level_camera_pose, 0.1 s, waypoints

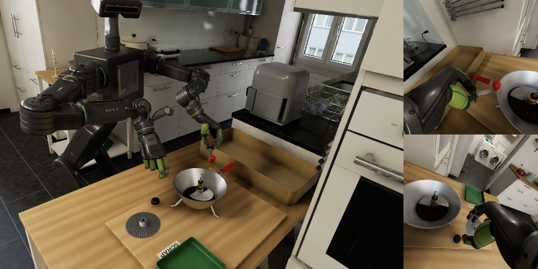R -88 546 773, 13 99 4, 46 -2 -89, 39, tips 15 20 125, 24 74 126, 6 74 125, -10 39 64, -21 39 59. L 94 531 951, 7 94 -34, -99 4 -11, 10, tips 16 -34 124, 23 -57 124, 5 -63 126, -11 -43 56, -22 -42 51. Base. Camera 1527, 5 45 89, 99 -10 0
R478637443513599504546498411039t500500500i500500500m500500500r500500500l500500500 L523633488507594466401504489010t500500500i500500500m500500500r500500500l500500500 B500500500

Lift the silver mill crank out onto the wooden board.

R489633443517598506545497411040i500501500m501500500r500500501 L525648493511594468403503476000t498489496i500503499m500510496l501500500
